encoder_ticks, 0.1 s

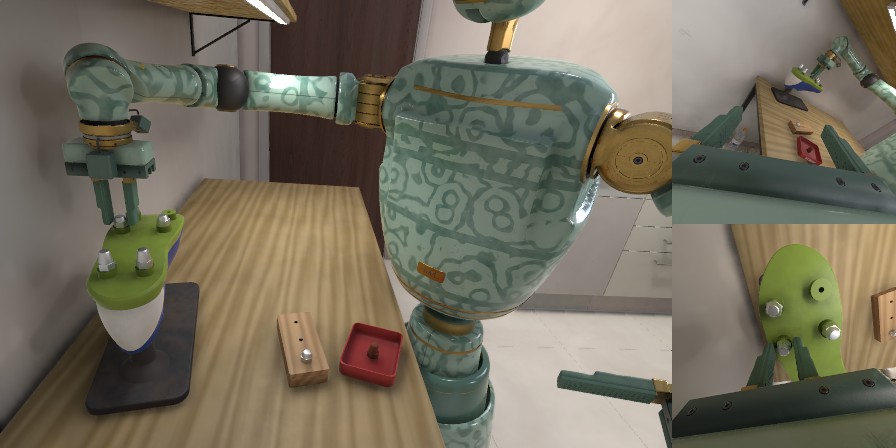R joints 98 47 -84 73 -131 118 118, 573 -351 221, 0 -1 -100, -75 66 0, 26. L joints 4 66 -5 101 -51 64 -81, 457 302 202, 39 -91 -15, -81 -42 40, 110. Torso joints 317. Base. Camera 780 279 497, -70 -59 -41, -67 74 8
3168,2583,1087,2883,553,3390,3387,26,2090,2795,1996,3199,1468,2772,1121,110,317,0,0,2048

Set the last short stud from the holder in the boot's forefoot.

3171,2583,1086,2882,552,3394,3386,33,2090,2795,1996,3199,1468,2772,1121,110,317,0,0,2048
